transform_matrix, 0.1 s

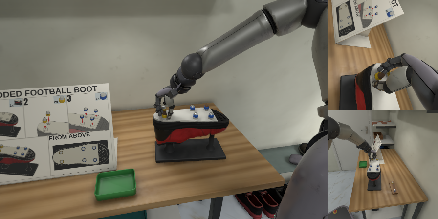R 523 -107 183, -1 0 -100, 100 5 -1, 22, tips 13 22 105, 20 56 105, 5 57 105, -8 34 54. Base. Camera 101 303 510, 64 -61 -47, -70 -72 0
matrix: -0.047 0.999 -0.011 0.523 0.999 0.047 -0.001 -0.107 0.000 -0.011 -1.000 0.183; gripper: 0.022; thumb: 0.013 0.022 0.105; index: 0.020 0.056 0.105; middle: 0.005 0.057 0.105; ring: -0.008 0.034 0.054
base: 0.000 0.000 0.000

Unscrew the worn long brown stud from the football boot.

matrix: 0.479 0.878 -0.002 0.525 0.878 -0.479 -0.003 -0.107 -0.003 -0.001 -1.000 0.184; gripper: 0.021; ring: -0.008 0.034 0.055
